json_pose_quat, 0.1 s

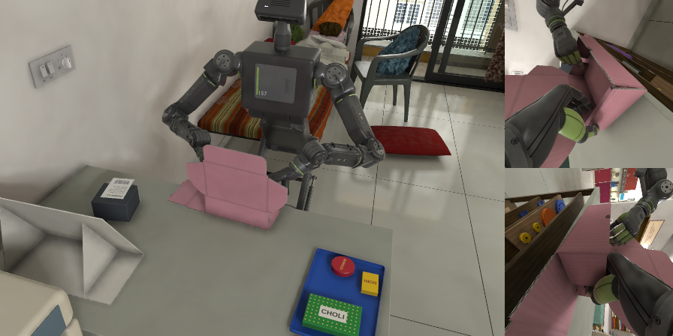R 510 -91 815, 74 2 -67, 6 99 10, 0, tips 12 43 122, 18 55 125, 7 45 63, -10 43 56, -22 42 51. L 526 123 845, 56 -2 -83, 3 100 0, 30, tips 15 -24 124, 21 -69 125, 3 -70 126, -13 -70 121, -28 -72 109. Base. Camera 1591 382 1703, -80 -25 -55, -31 95 3
{"right": {"position": [0.510, -0.091, 0.815], "rotation": [0.406, 0.050, 0.912, 0.034], "gripper": 0.000, "thumb": [0.012, 0.043, 0.122], "index": [0.018, 0.055, 0.125], "middle": [0.007, 0.045, 0.063], "ring": [-0.010, 0.043, 0.056], "little": [-0.022, 0.042, 0.051]}, "left": {"position": [0.526, 0.123, 0.845], "rotation": [0.293, 0.017, 0.956, -0.004], "gripper": 0.030, "thumb": [0.015, -0.024, 0.124], "index": [0.021, -0.069, 0.125], "middle": [0.003, -0.070, 0.126], "ring": [-0.013, -0.070, 0.121], "little": [-0.028, -0.072, 0.109]}, "base": [0.000, 0.000, 0.000]}

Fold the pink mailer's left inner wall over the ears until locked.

{"right": {"position": [0.511, -0.091, 0.813], "rotation": [0.406, 0.049, 0.912, 0.034], "thumb": [0.013, 0.059, 0.115], "index": [0.020, 0.037, 0.116], "ring": [-0.011, 0.042, 0.056], "little": [-0.021, 0.041, 0.051]}, "left": {"position": [0.522, 0.117, 0.871], "rotation": [0.187, 0.009, 0.982, 0.001], "gripper": 0.047, "thumb": [0.015, -0.012, 0.124], "index": [0.021, -0.080, 0.125], "middle": [0.003, -0.081, 0.126], "ring": [-0.013, -0.080, 0.121], "little": [-0.028, -0.082, 0.109]}}
